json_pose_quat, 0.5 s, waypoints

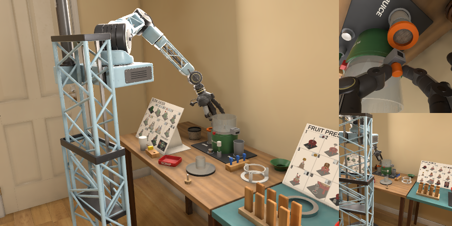R 739 23 175, 21 -35 -91, 93 37 7, 12, tips 0 -16 173, 30 96 175, 0 19 177, -30 95 176. Camera -667 -1169 707, 64 73 -25, 74 -67 -5
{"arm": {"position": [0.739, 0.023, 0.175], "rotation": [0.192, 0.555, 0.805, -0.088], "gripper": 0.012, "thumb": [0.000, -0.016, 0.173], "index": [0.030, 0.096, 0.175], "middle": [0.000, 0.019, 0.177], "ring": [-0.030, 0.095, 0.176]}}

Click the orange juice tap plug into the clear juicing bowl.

{"arm": {"position": [0.736, 0.023, 0.175], "rotation": [0.196, 0.560, 0.801, -0.074], "gripper": 0.000, "thumb": [0.000, 0.010, 0.159], "index": [0.030, 0.095, 0.175], "middle": [0.000, -0.029, 0.149], "ring": [-0.030, 0.095, 0.175]}}
